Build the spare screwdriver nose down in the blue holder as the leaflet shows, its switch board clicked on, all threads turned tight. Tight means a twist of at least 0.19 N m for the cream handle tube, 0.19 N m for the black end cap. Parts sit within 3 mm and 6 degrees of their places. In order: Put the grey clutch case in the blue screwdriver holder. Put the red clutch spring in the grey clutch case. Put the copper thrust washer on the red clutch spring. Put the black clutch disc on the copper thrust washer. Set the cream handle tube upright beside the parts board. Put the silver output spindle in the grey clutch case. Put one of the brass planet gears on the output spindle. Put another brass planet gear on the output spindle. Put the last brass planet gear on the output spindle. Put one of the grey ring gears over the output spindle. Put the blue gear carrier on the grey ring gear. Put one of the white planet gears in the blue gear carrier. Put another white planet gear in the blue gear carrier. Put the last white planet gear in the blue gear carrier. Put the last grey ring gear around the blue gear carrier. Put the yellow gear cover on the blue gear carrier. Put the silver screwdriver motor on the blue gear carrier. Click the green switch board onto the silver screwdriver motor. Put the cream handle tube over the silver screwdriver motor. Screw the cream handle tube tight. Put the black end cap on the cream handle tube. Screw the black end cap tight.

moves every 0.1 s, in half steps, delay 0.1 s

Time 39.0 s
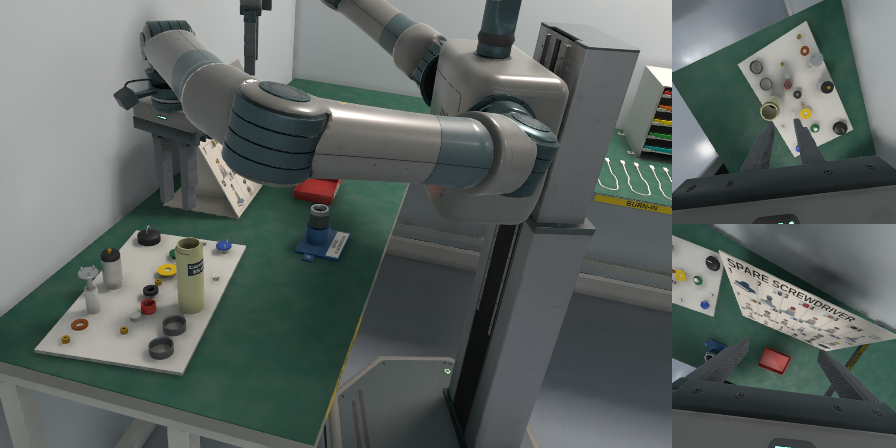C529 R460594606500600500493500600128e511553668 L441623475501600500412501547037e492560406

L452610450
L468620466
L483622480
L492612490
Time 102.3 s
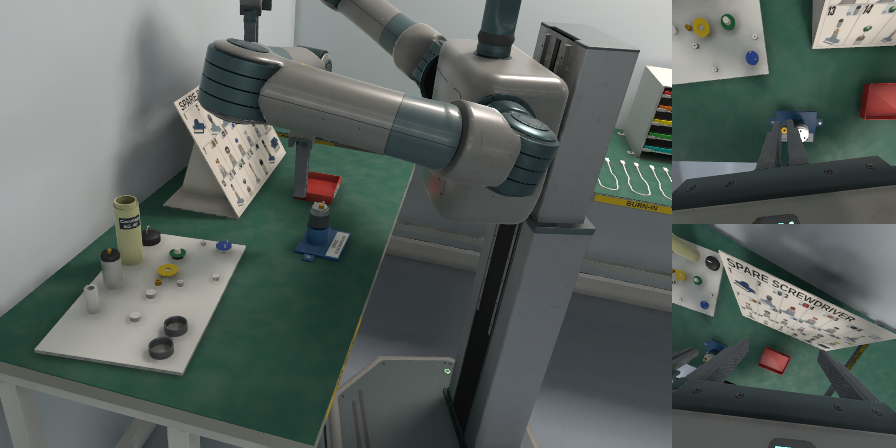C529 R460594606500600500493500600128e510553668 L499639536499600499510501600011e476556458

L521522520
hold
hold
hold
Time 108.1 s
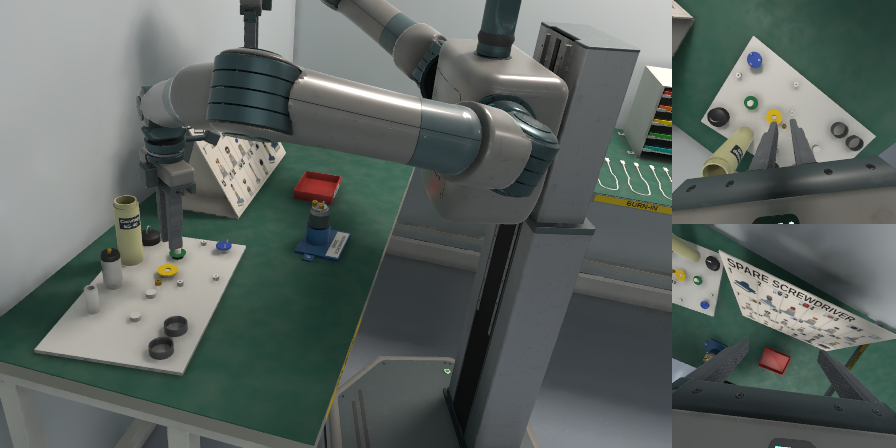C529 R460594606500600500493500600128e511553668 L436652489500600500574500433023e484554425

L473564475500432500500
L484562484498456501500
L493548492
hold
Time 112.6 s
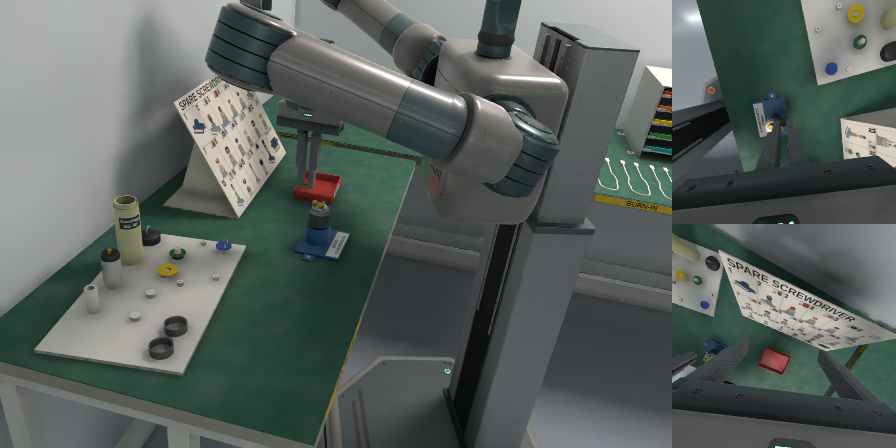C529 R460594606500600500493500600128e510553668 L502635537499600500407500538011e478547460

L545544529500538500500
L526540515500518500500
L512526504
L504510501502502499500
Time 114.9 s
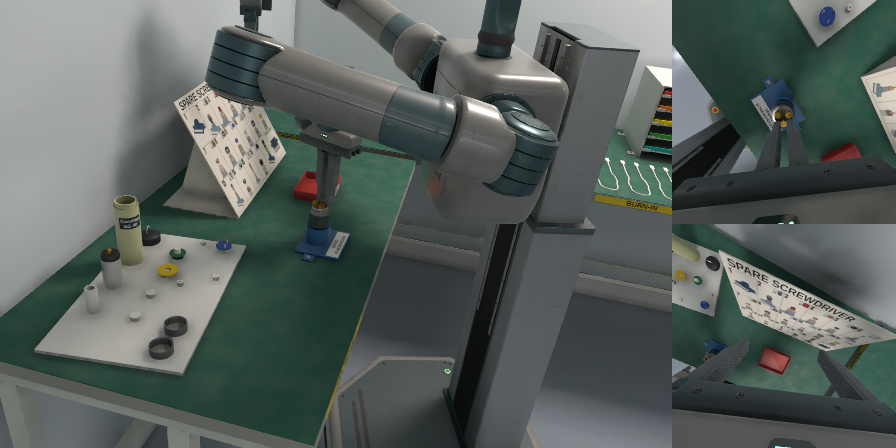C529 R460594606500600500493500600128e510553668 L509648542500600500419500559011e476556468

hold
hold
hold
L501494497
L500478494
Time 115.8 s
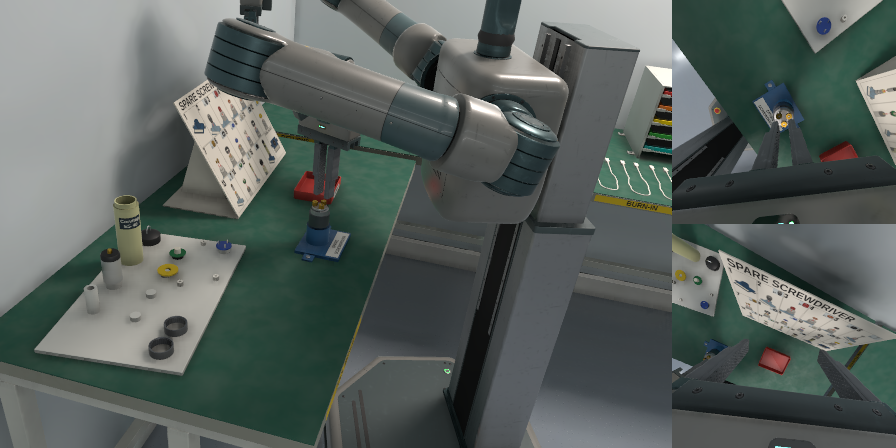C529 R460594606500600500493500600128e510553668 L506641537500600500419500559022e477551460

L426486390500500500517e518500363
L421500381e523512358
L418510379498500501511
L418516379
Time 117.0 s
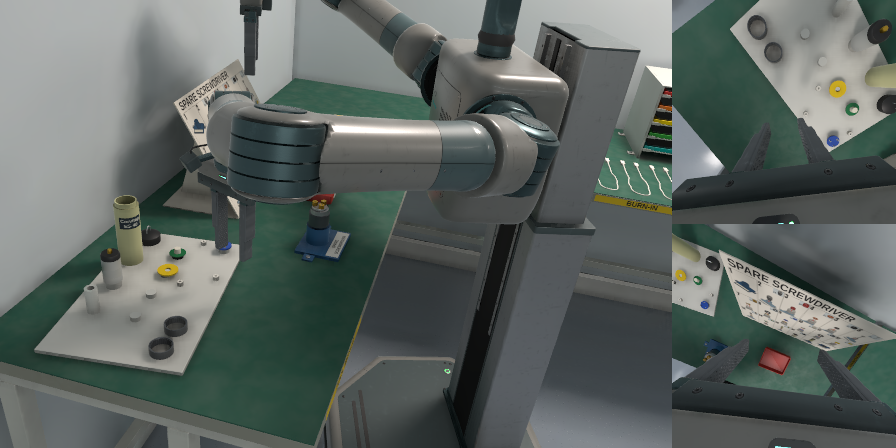C529 R460594606500600500493500600128e511553668 L464649479501600501419500559050e495563401

L422540385499498503500
L423544388
L431550398
L450552424
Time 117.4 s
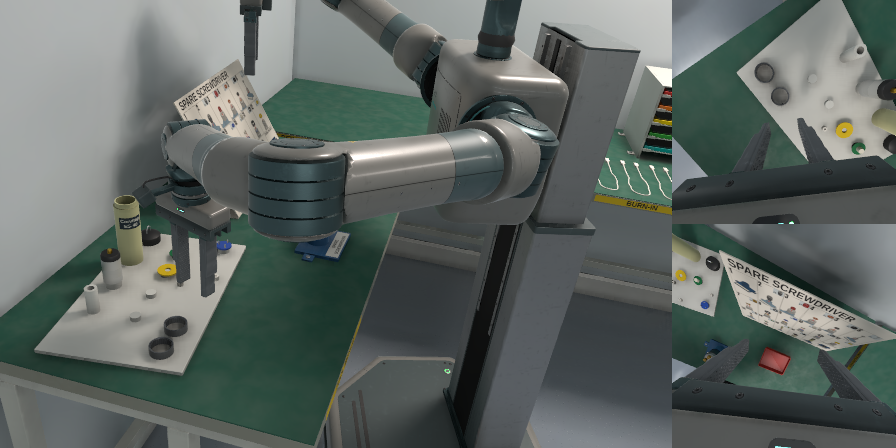C529 R460593606500600500493500600128e511553668 L451656460500600500419500558050e500569393

L469550451
L486534477
L495518491
hold
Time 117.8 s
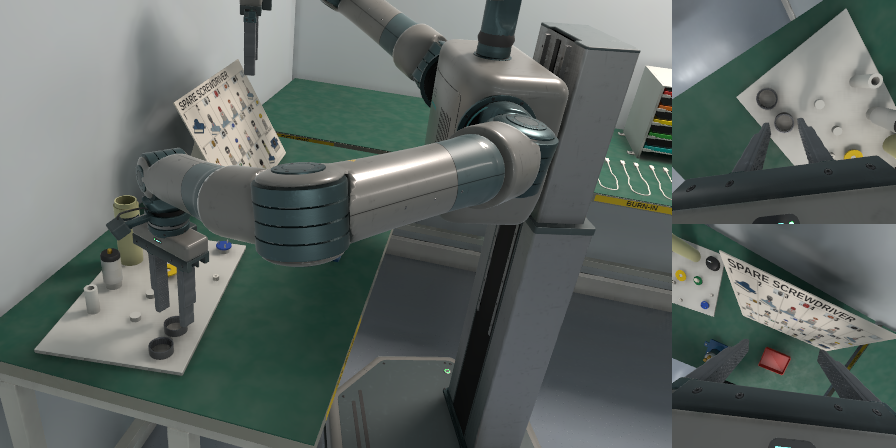C529 R460594606500600500493500600128e510553668 L447663454500600500419500558050e501573392

hold
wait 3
L501496502
hold
hold
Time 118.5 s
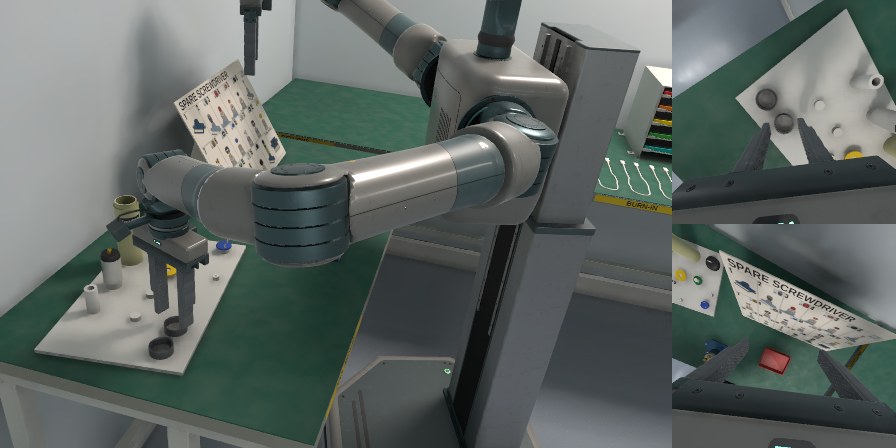C529 R460594606500600500493500600128e510553668 L447663454500600500419500558050e501573392

hold
L504512501
L506524500
L506532500e494510506
L504528501e494508506
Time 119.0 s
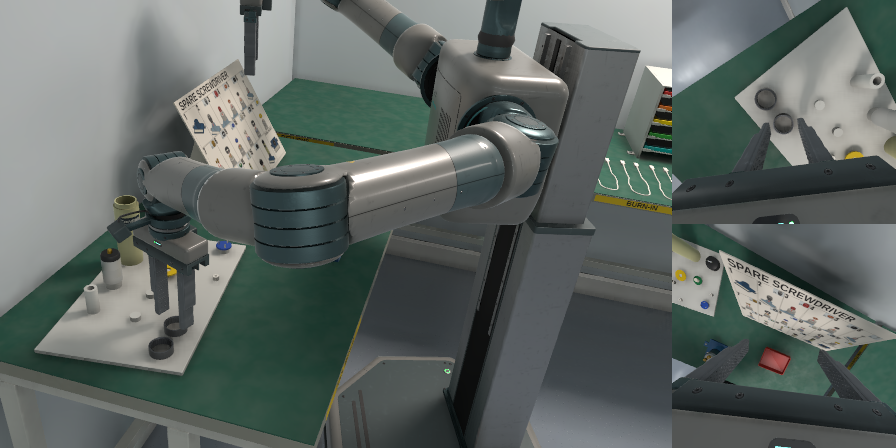C529 R460594606500600500493500600128e510553668 L447666454500600500418500558050e501575392

L504518499e494508506
hold
L502502499
hold
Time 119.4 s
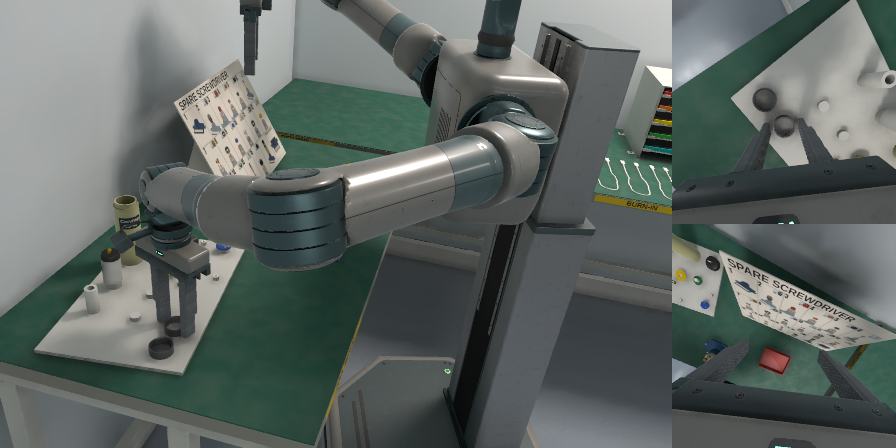C529 R460593606500600500493500600128e510553668 L447669454500600500419500558050e500575392

hold
hold
L502498499500500500486
hold
hold
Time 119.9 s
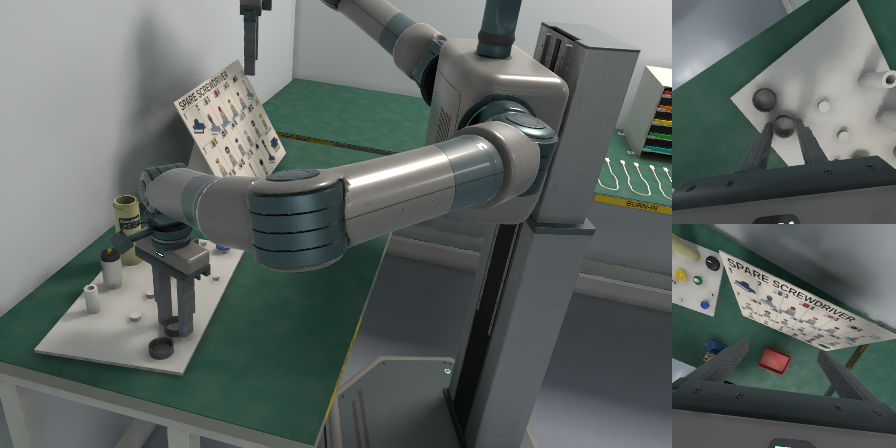C529 R460594606500600500493500600128e510553668 L447669454500600500418500558039e500576392

hold
L503486501
L505466503500500500496
L514442518
L533426544
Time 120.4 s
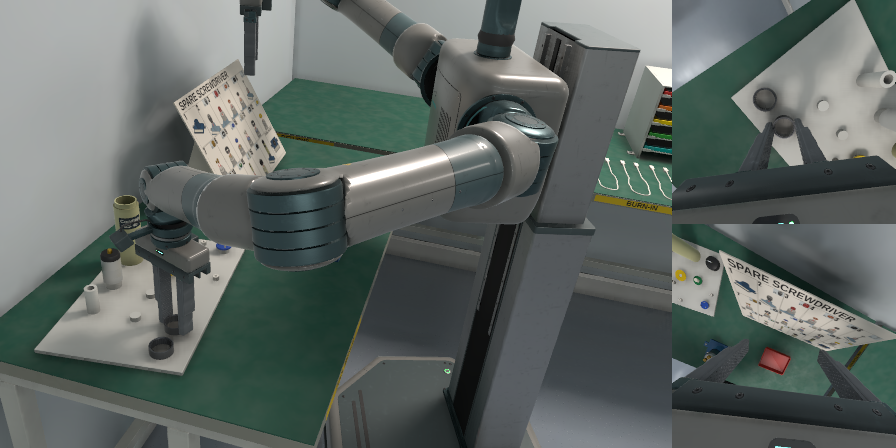C529 R460594606500600500493500600128e510553668 L448666455500600500418500558039e501573392

L553424571
L566430592
L574442602e470458543
L577450607
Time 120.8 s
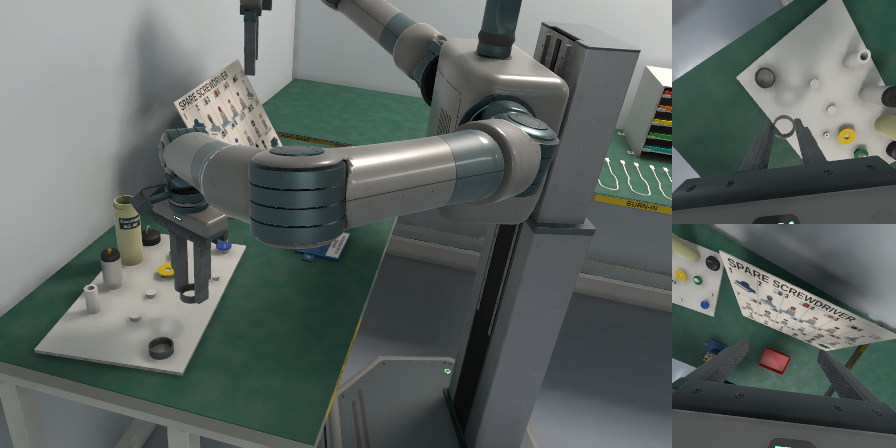C529 R460593606500600500493500600128e510553668 L456654467499600500418500558039e498567396

L579456611
L581462612
L581466612
L583470612e454472585
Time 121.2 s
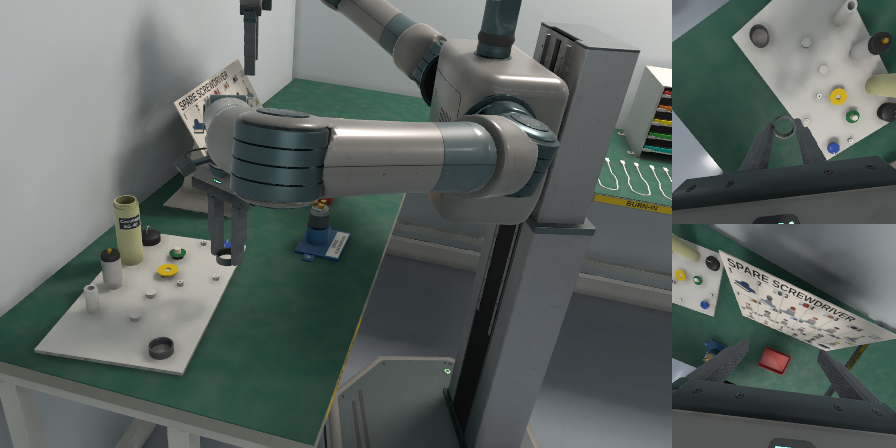C529 R460594606500600500493500600128e510553668 L469647485499600499418500558039e491561408

L581470612e455470593
L583472612e456470603
L581474612e458472610
L584476614e461474618
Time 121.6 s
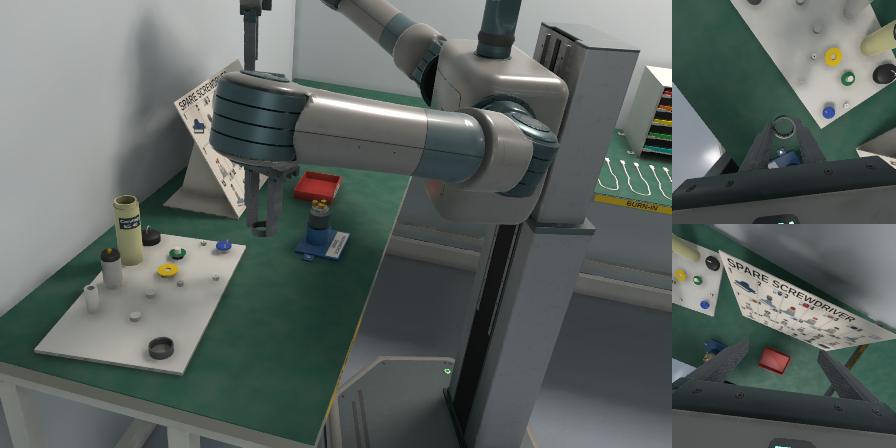C529 R460594606500600500493500600128e510553668 L482642505499600499418500558039e483555425

L582480614e465478625
L584482614e471480630
L580490610e477484630
L579498605
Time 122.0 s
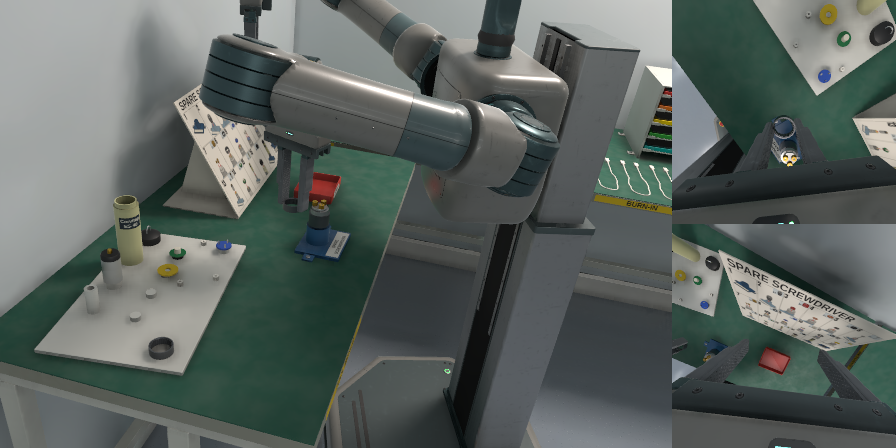C529 R460594606500600500493500600128e510553668 L496639524499600499418500558039e478550447

L564510586
L545522559
L525524532
L512518511
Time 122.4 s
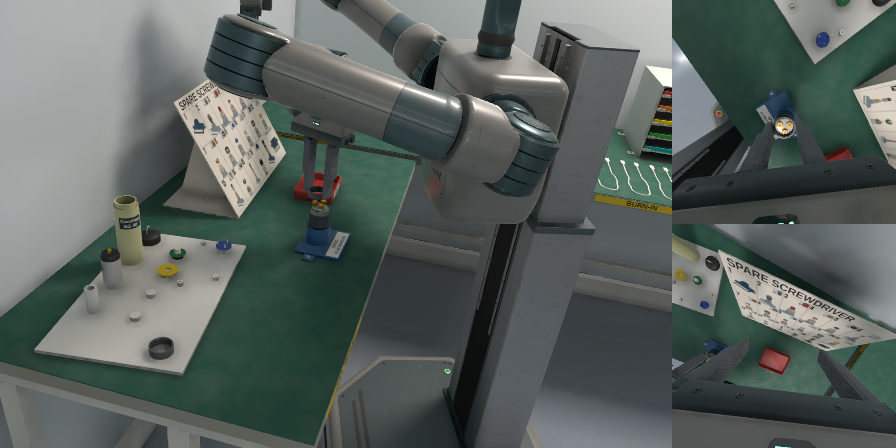C529 R460594606500600500493500600128e510553668 L506641538500600499418500558039e477552463

hold
hold
hold
hold
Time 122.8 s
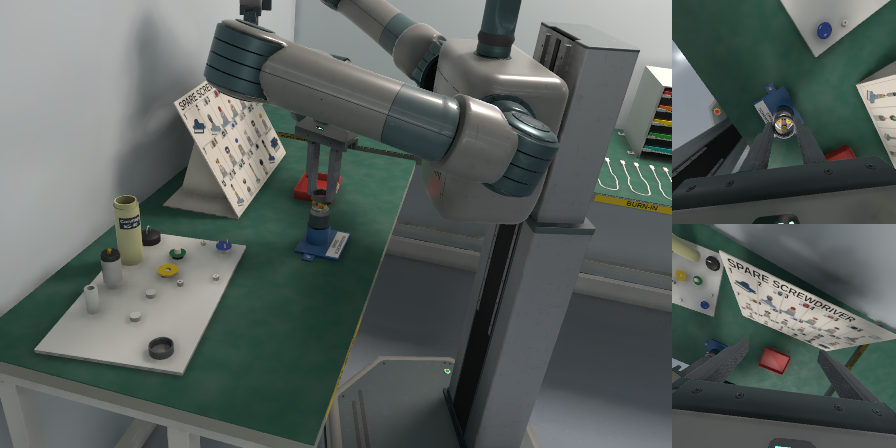C529 R460594606500600500493500600128e510553668 L507643539500600500418500558039e476552464

hold
hold
L501498496
hold
hold
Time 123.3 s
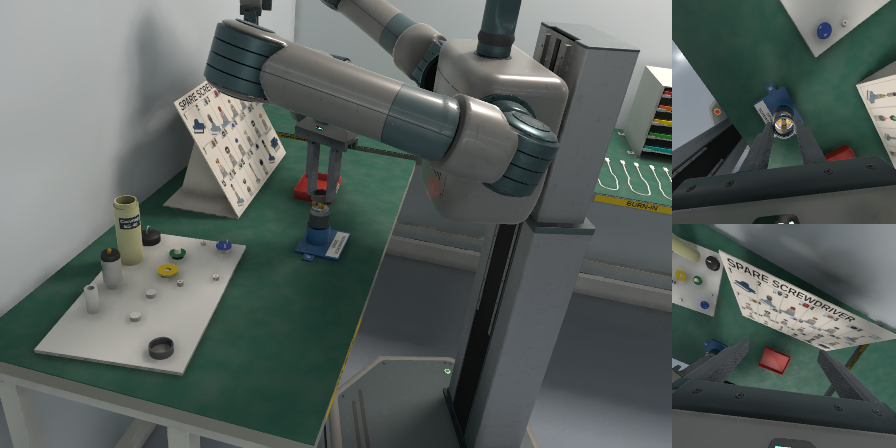C529 R460594606500600500493500600128e510553668 L507643539500600500418500558039e476552463

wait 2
L504502499
L504506499
L504510499
L502512499
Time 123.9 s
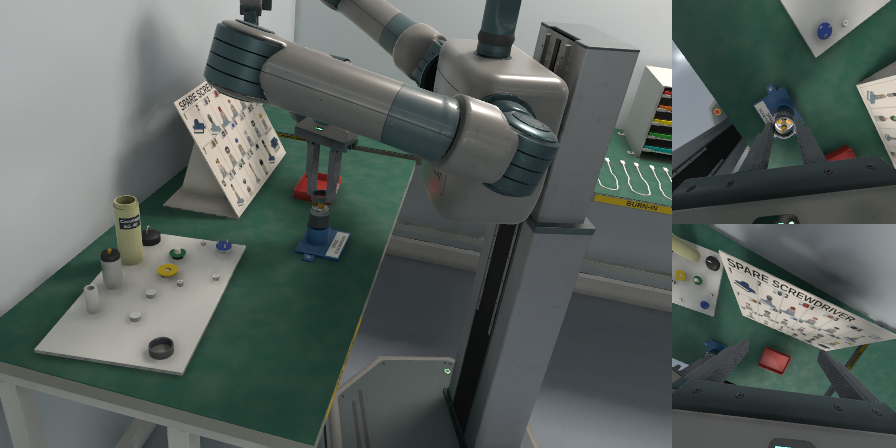C529 R460594606500600500493500600128e510553668 L507644539500600500418500558039e476553464

L502512499
L502512499
L501512497
L501512497
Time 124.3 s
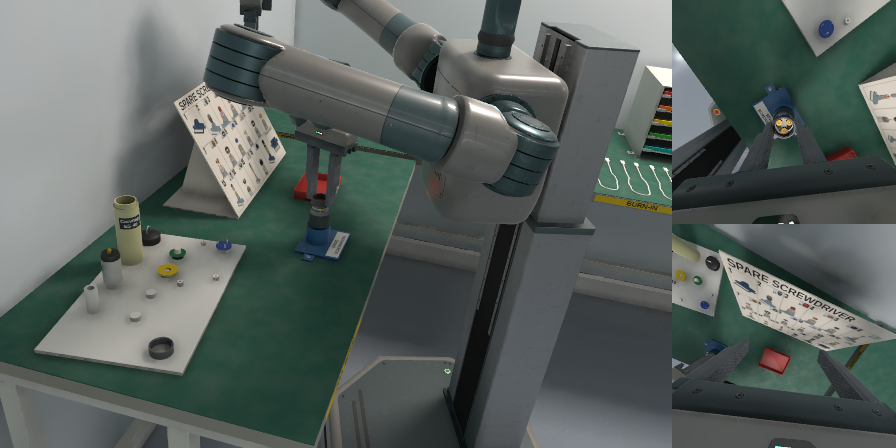C529 R460594606500600500493500600128e510553668 L507646539500600500418500558039e476555464

L501512497
L504510499
L504508499
hold
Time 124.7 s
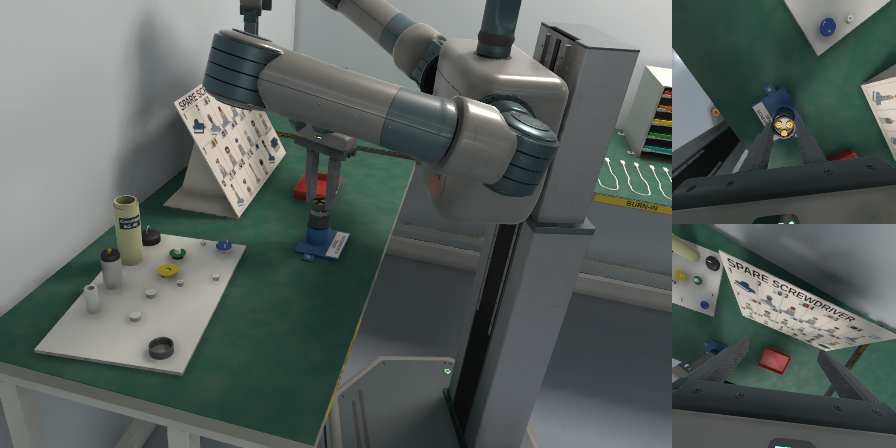C529 R460594606500600500493500600128e510553668 L507648539500600500418500558039e475556464

L502502499
hold
hold
L501500497502500499510
L501500497502500499509
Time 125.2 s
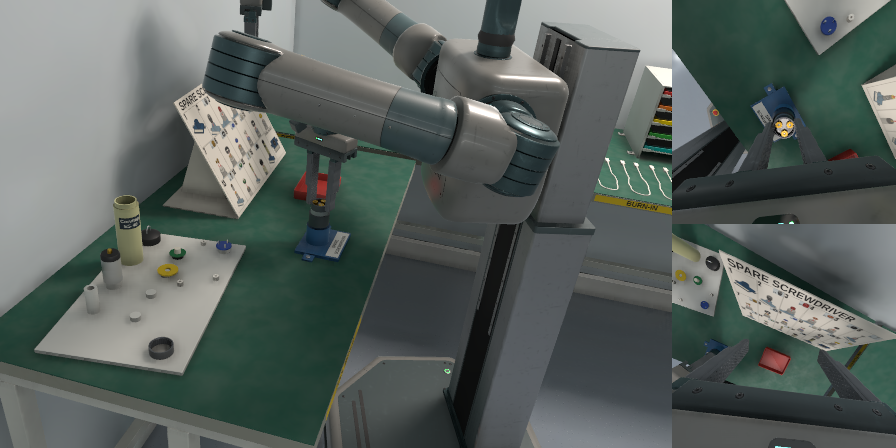C529 R460594606500600500493500600128e510553668 L507649539500600500418500558042e475557464

hold
L502498499500500500500
L502488499
L502470499
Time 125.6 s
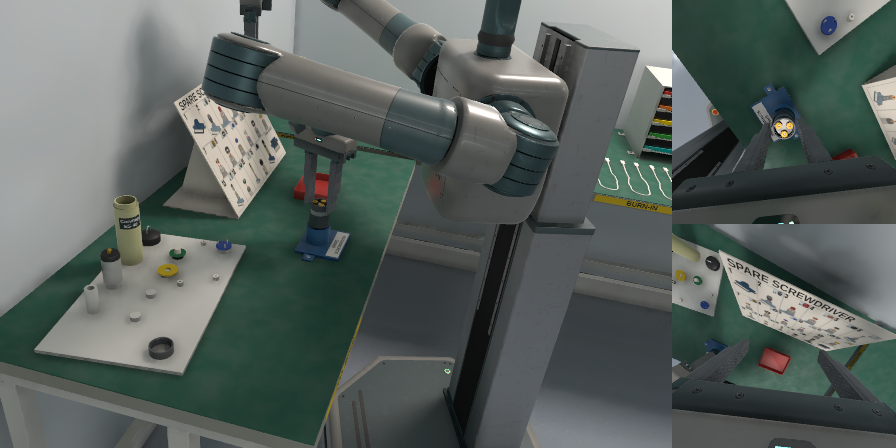C529 R460594606500600500493500600128e510553668 L507649539500600500418500558048e475557464

L492452494
L474440485
L446446476
L417464464e508488434
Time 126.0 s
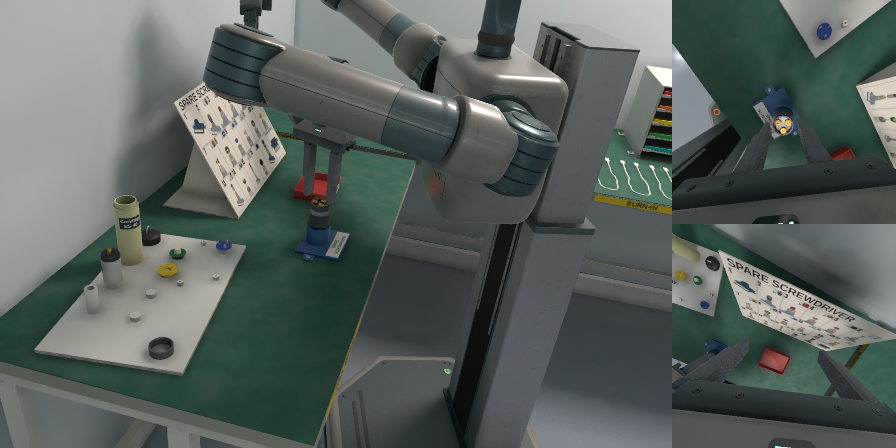C529 R460594606500600500493500600128e510553668 L504641538500600500418500558048e477552459

L396486458500500500497e505506431
L386506453e503520434
L385520451e502532441
L385530451499502503500e500538448
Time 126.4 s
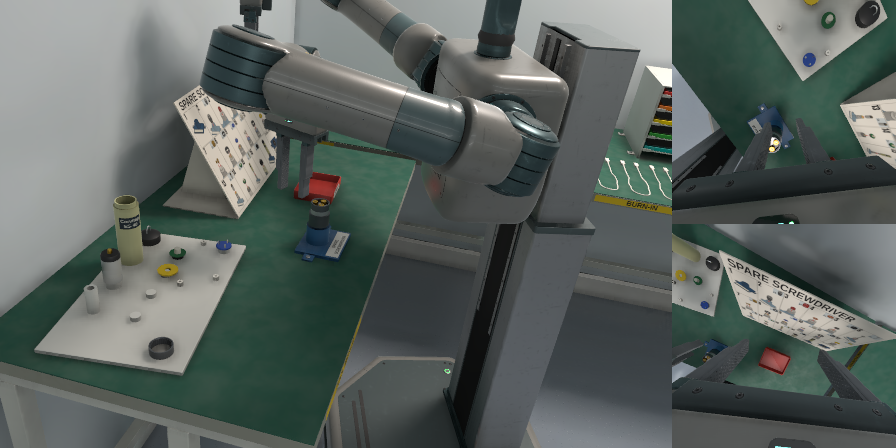C529 R460594606500600500493500600128e510553668 L487639531501600500418500558045e477554447

L388540453e498542456
L391550456e496550463
L402562458501500502497e496552474
L417574466
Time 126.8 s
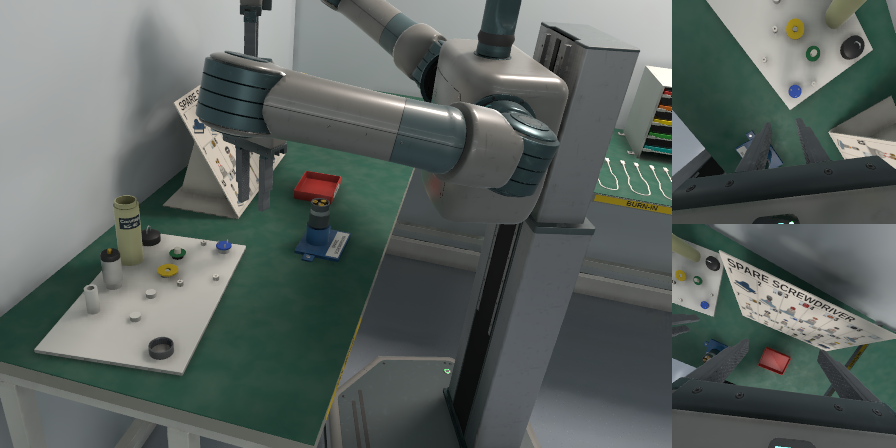C529 R460594606500600500493500600128e510553668 L467646524501600500419500559045e477562441

L441576473
L466568486
L487548492
L497526497
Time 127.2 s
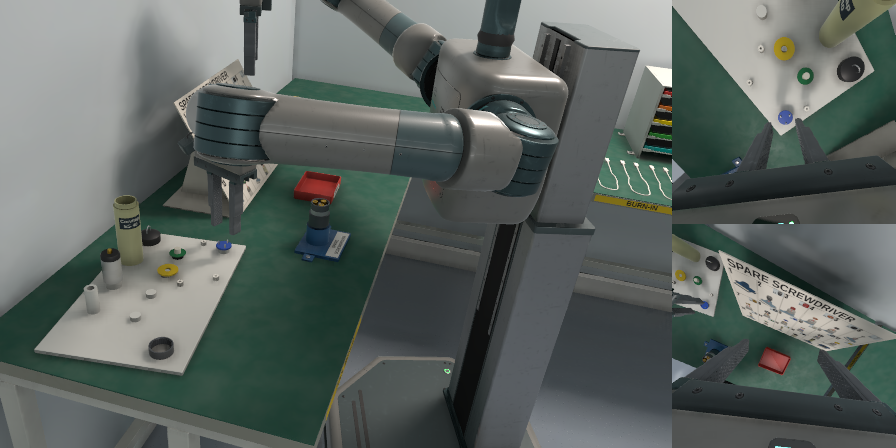C529 R460594606500600500493500600128e510553668 L457659520500600500419500559042e476570440

hold
hold
L502498499500502500500
hold
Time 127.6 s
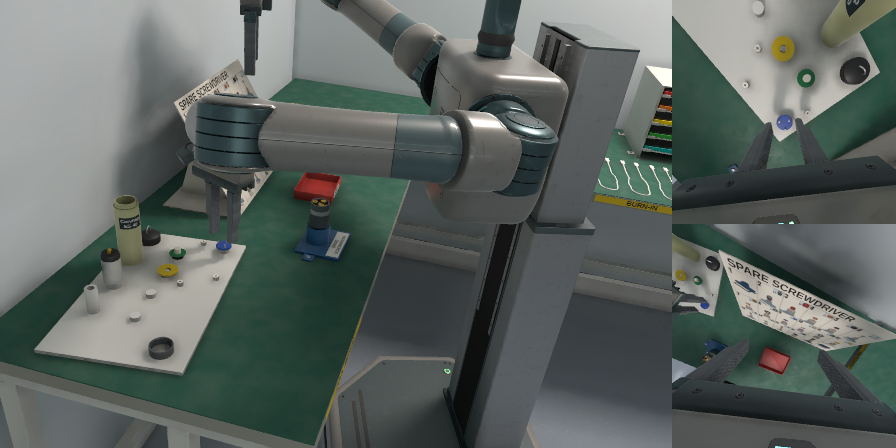C529 R460594606500600500493500600128e510553668 L457661520500600500419500559042e476571439

L502498499
hold
L502500499
L502512499
L502524499
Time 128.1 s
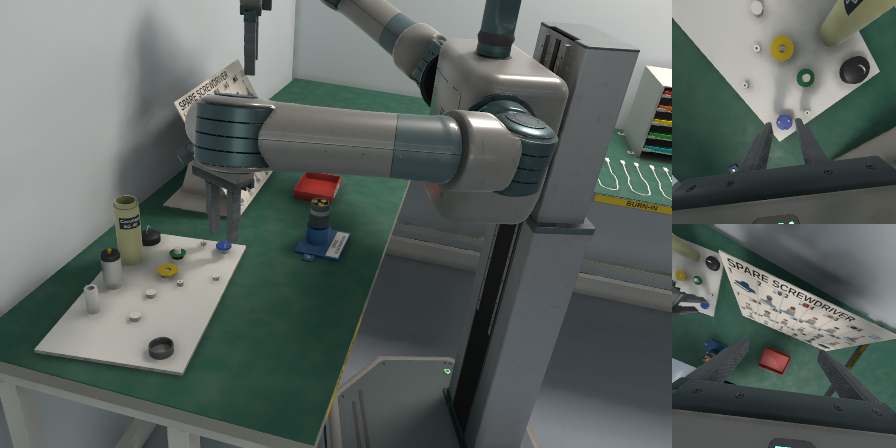C529 R460594606500600500493500600128e510553668 L457662520500600500419500559042e476571440

L502532499
L502530499
L504520499
hold
